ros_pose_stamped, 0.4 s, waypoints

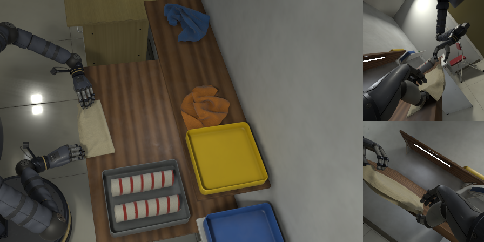R 376 7 890, 63 23 -74, 73 14 67, 31, tips 15 24 124, 21 70 125, 4 70 125, -13 70 122, -27 72 110. L 431 248 893, 10 -67 -74, -11 73 -68, 22, tips 15 -31 123, 21 -66 125, 4 -70 125, -12 -66 122, -28 -68 109. Base. Camera 450 -817 2424, 23 50 -84, 96 -23 12
right_pose: {position: {x: 0.3759, y: 0.0067, z: 0.8900}, orientation: {x: 0.580, y: 0.730, z: 0.309, w: 0.189}}
right_gripper: {position: 0.0309}
right_thumb: {thumb_x: 0.0149, thumb_y: 0.0240, thumb_z: 0.1244}
right_index: {index_x: 0.0208, index_y: 0.0700, index_z: 0.1254}
right_middle: {middle_x: 0.0044, middle_y: 0.0698, middle_z: 0.1250}
right_ring: {ring_x: -0.0126, ring_y: 0.0701, ring_z: 0.1220}
right_little: {little_x: -0.0273, little_y: 0.0724, little_z: 0.1096}
left_pose: {position: {x: 0.4311, y: 0.2484, z: 0.8930}, orientation: {x: -0.072, y: 0.929, z: -0.362, w: 0.027}}
left_gripper: {position: 0.0225}
left_thumb: {thumb_x: 0.0154, thumb_y: -0.0307, thumb_z: 0.1235}
left_index: {index_x: 0.0212, index_y: -0.0663, index_z: 0.1249}
left_middle: {middle_x: 0.0040, middle_y: -0.0701, middle_z: 0.1249}
left_ring: {ring_x: -0.0124, ring_y: -0.0659, ring_z: 0.1216}
left_little: {little_x: -0.0276, little_y: -0.0678, little_z: 0.1092}
base: {forward: 0.0000, left: 0.0000, turn_left: 0.000}

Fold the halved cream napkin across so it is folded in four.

right_thumb: {thumb_x: 0.0150, thumb_y: 0.0237, thumb_z: 0.1244}
right_index: {index_x: 0.0207, index_y: 0.0692, index_z: 0.1254}
right_middle: {middle_x: 0.0044, middle_y: 0.0691, middle_z: 0.1250}
right_ring: {ring_x: -0.0125, ring_y: 0.0695, ring_z: 0.1220}
right_little: {little_x: -0.0273, little_y: 0.0726, little_z: 0.1096}
left_pose: {position: {x: 0.4520, y: 0.2513, z: 0.8901}, orientation: {x: -0.046, y: 0.932, z: -0.358, w: 0.016}}
left_gripper: {position: 0.0265}
left_thumb: {thumb_x: 0.0147, thumb_y: -0.0255, thumb_z: 0.1245}
left_index: {index_x: 0.0212, index_y: -0.0681, index_z: 0.1256}
left_middle: {middle_x: 0.0041, middle_y: -0.0675, middle_z: 0.1251}
left_ring: {ring_x: -0.0124, ring_y: -0.0684, ring_z: 0.1216}
left_little: {little_x: -0.0276, little_y: -0.0703, little_z: 0.1092}
